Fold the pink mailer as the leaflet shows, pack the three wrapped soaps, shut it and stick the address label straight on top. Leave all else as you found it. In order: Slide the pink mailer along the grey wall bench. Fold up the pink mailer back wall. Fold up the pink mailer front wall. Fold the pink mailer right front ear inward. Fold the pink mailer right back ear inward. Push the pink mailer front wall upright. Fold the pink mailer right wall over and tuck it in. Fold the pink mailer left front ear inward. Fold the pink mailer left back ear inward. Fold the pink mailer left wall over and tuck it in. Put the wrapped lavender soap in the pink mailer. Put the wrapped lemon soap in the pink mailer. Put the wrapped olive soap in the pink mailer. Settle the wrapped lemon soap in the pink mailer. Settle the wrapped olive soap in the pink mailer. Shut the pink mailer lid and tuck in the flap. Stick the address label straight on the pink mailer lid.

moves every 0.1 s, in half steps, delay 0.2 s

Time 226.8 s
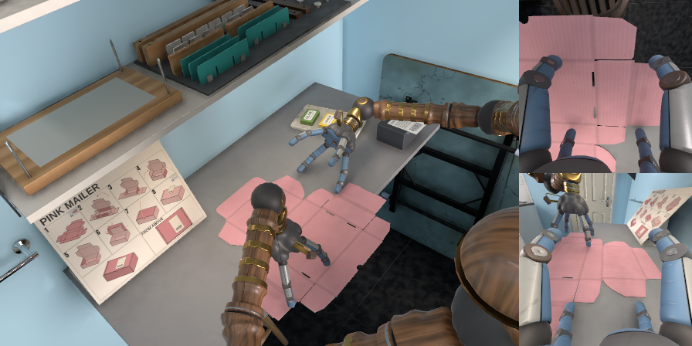C542 R517734513432524430457564564195t500390679i609500679m500609679r385500677e652700509 L490748428506600500503500400195t500610679i610500679m500390679r390500679e467691327

Rr500503499 L571504540501500506500e512502567
Rr502502501 L567514542501500506500e519508567
Rr503500501 L560520542e521510562
Rr505499502 L535514526
Rr505498502
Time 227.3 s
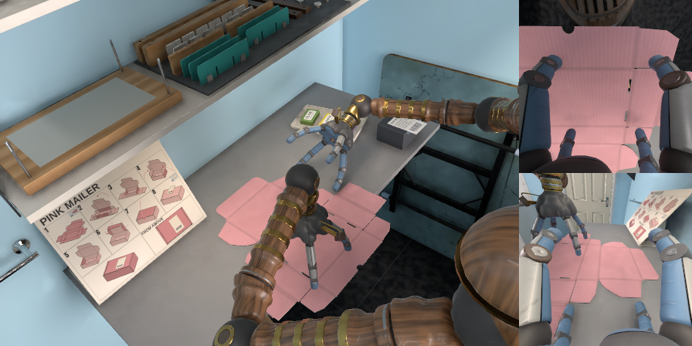C542 R516733515432524430457564564195t500390679i609500679m500609679r384503676e652699509 L508749440500600499504499400195t500610679i610500679m500390679r390500679e470690345

Rr504498502
hold
L501500497
L503506501
L503512505
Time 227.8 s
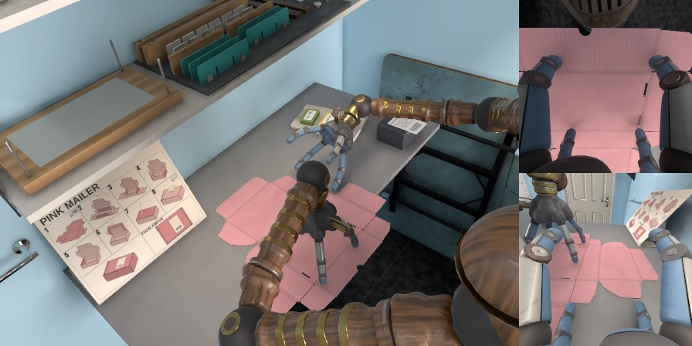C542 R516733515432524430457564564195t500390679i609500679m500609679r390500678e652699509 L511750442500600500504500400195t500610679i610500679m500390679r390500679e470691346

L504514507
L505514504503502501500
L506508499511502512500
L508500493521500520500
L508500491525500525500r500499499
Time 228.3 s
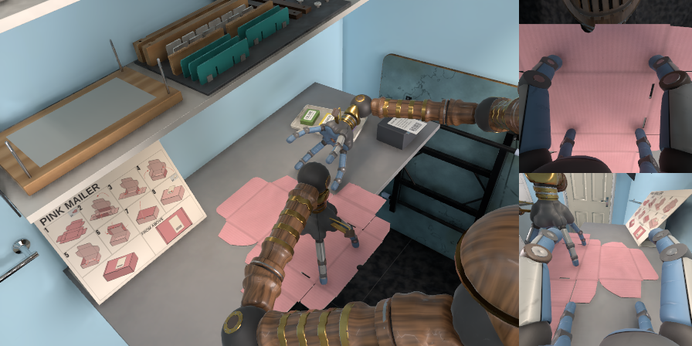C542 R516733515432524430457564564195t500390679i609500679m500609679r390500679e652699509 L511754444499600501503501400195t500610679i610500679m500390679r390500679e471692347

L508500489526500526500
L508500491525500527500e496502481
L508500491523500524500e497502486
L506500494515500514500
Lt500499500
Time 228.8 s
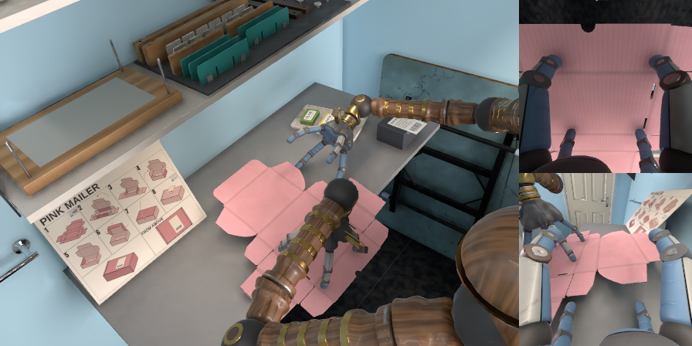C542 R516733515432524430457564564195t500390679i609500679m500609679r390500679e651699509 L513753443476594523500523403195t500610679i610500679m500390679r390500678e471693341

hold
Lr500500501
R494498494498500501500 Lt500499501
R463500487492502507500
R426500479485506513500 Lt500498501
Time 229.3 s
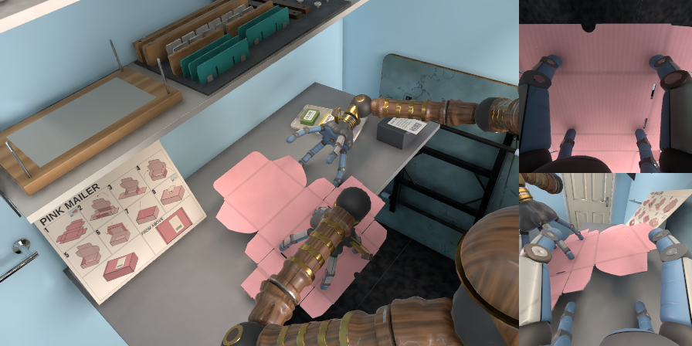C542 R515733515432523430457564564195t500390679i609500679m500609679r390500679e651700509 L513753443472592527499527404195t500610678i610500679m500390679r390500679e471694341

R407502474480508518500e418544477
R411504477480508518500e420538476
R446506485488506511500 L496500500492500491500i499499500
R481506495 L495500503482500480500
R497502499 L494498506476500474500r501501499
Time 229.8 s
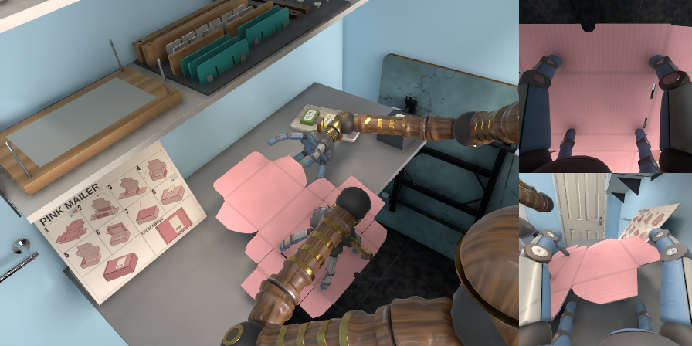C542 R495734510427504431451567556195t500390679i609500679m500609679r390500679e634709505 L513753443475594524500525403195t500610679i610500679m500390679r390499679e471694341

L492498507476502474500
R501498497 L491498505478500473500i500500501r500501500
L494492501479500475500i500501500r499500500e499488523
L501472486487500485500t500501499e493482513
Rr501498501 L510454469e485478494
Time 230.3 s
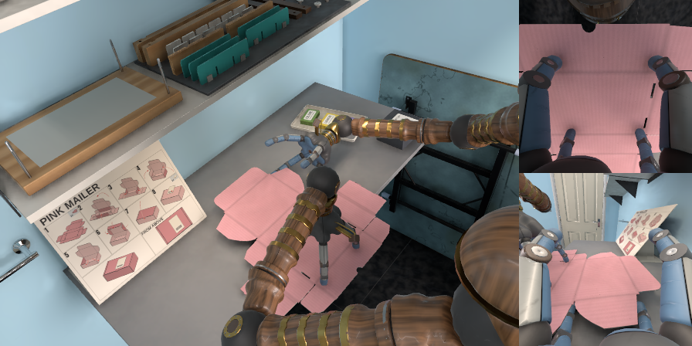C542 R495734510427504432451566556195t500390679i609500679m500609679r389502678e634709504 L512753444498600503503503400195t500609679i610500679m500389678r390500679e471692347

Rr502498501 L520460445t500501500e475466475
L523480430e474470462
L523512434e490498458
L519534448e503518464
L511538471494500497500
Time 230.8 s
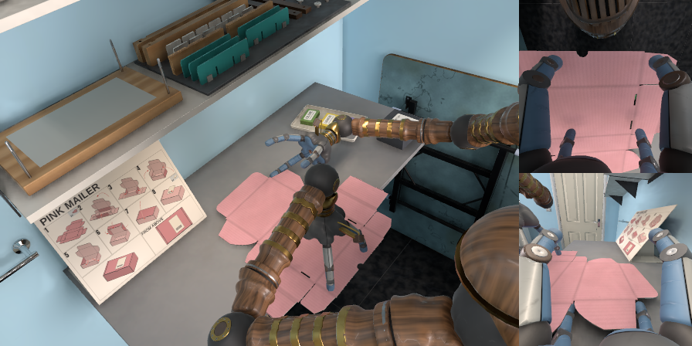C542 R495734510427504432451566556195t500390679i609500679m500609679r390499679e634709504 L516747431500600501503501400195t500610679i609500679m500390679r390500679e466687339

L502534492487500493500
L500532500484500493500
L500532500485500494500
L501530497486500496500
Lm501502501
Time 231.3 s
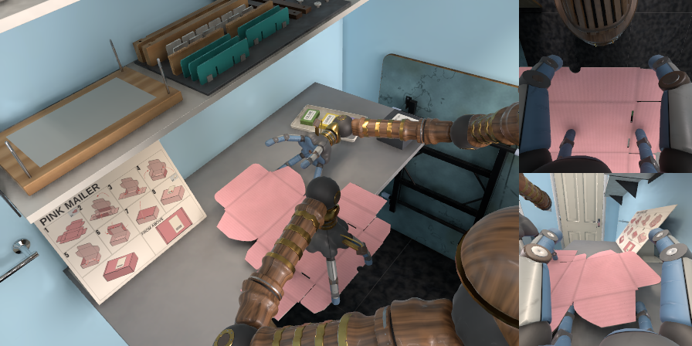C542 R495734510427504432451566557195t500390679i609500679m500609679r388502678e633709504 L518753427503600497503497400195t500610679i609500679m499389678r390500678e468690338

Rr503496501
Rr504496501 L496526497m502503502r502501501
Rr504496501 L498526497482500492500m502503502
Rr504496502 Lm502503502r502500502
R501494497498500501500r504495502
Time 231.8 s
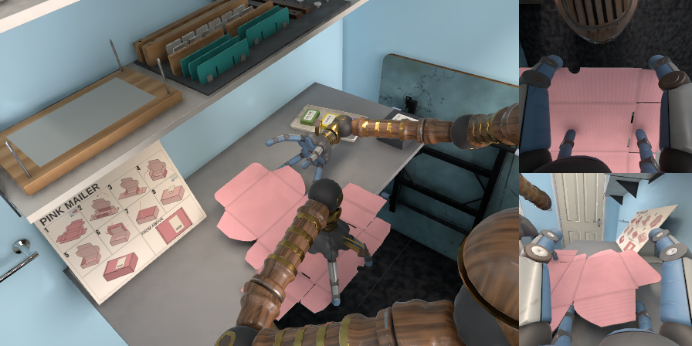C542 R495734510427504432451566557195t500390679i609500679m500609679r389502678e633709504 L518754427501600498503498400195t500610679i609500679m499389678r389500678e468690337

R513486490505498513500r505495502 Lm502504502
R525478484512494525500 Lr503500501
R529474479513494532500r505494502
R531474478513492532500e509516483 L500528496482502492500
R531474478512492530500r504492501 L501536493489502501500
R531474478512492530500 L503544489499502510500m502504502
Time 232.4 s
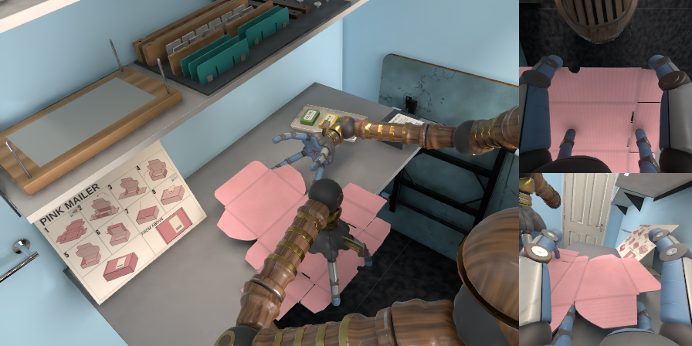C542 R500730507429496430437548561195t500390679i609500679m500609679r391503679e636714499 L518754428501600499503498400195t500610679i609500679m500389678r390500679e468690337

R533474477513492532500r503491501 L505548488502502512500m501505502
R533472477515490531500r503491501 L503548489503502514500
R530474476514490529500r503491501e500504496 L502548492503502514500m502507503e506506506
R529476474515490526500r504491501e502500499 L501548493503502514500r504502502
R526478469520488523500 L500546496504502516500m504509504r505503502
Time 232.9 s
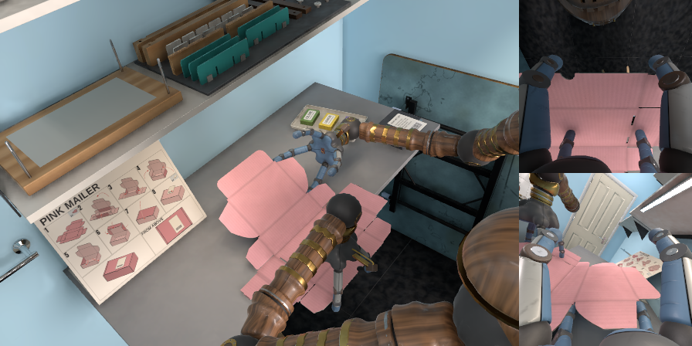C542 R509723502437486424423515561195t500390679i609500679m500610679r390500679e637718495 L518759427484598514501515401195t500610679i609500679m499387677r388498678e468692332

R524478461524486519500 L498546497506500515500m505511504r506503502
R521482456526484513500r506494502 L498544497507500517500m506512505r507504503
R518484455529482511500r506495502 L495544496507500517500m507513505r508504503
R517488453530480508500r507495502e503476526 L496542497507502517500m508514506r509505504
R518490451531480506500r507496502e506474527 L495540498508502518500m509516506r511506504
